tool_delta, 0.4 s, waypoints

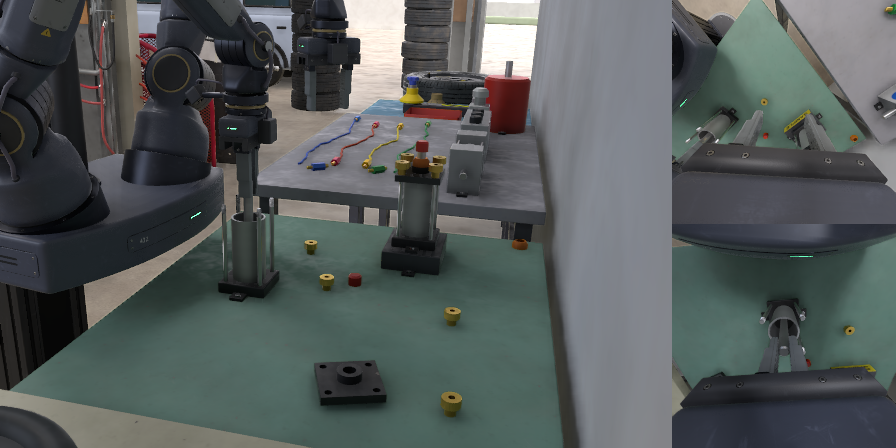R -133 301 1035, 1 100 0, 25 0 97, 14. L -10 201 1283, 0 100 0, 88 0 47, 60. Base. Camera 473, 1 33 95, 100 -3 0

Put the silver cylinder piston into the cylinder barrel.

R500500501500501500515 L499501500500500500500 B500500500
